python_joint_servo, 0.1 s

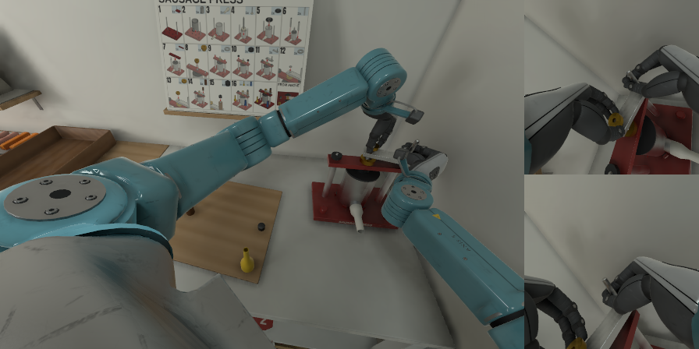R joints 70 -10 -78 51 -28 -50 170, 695 135 237, 69 71 -16, 72 -68 13, 0, tips 14 41 122, 20 48 125, 4 46 123. L joints 75 25 -45 78 38 -89 34, 643 204 233, -1 0 -100, -100 -3 1, 23, tips 16 -29 124, 24 -67 125, 6 -66 124. Torso joints 350. Base. Head 47 42. Camera 110 61 553, 50 54 -67, 74 -68 0
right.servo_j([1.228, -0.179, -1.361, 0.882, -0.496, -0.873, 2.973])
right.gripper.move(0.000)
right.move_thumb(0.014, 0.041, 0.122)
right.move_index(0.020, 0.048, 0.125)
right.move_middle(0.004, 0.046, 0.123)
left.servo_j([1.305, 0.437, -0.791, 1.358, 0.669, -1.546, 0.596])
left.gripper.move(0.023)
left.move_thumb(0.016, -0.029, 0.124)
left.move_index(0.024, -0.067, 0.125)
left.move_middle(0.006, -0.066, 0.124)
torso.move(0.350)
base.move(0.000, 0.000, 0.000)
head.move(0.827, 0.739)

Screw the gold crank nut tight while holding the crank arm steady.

right.move_thumb(0.019, 0.056, 0.116)
right.move_index(0.019, 0.037, 0.120)
right.move_middle(0.004, 0.044, 0.122)
left.servo_j([1.310, 0.473, -0.739, 1.265, 0.940, -1.419, 0.097])
left.gripper.move(0.007)
left.move_thumb(0.016, -0.039, 0.121)
left.move_index(0.023, -0.061, 0.124)
left.move_middle(0.006, -0.062, 0.123)
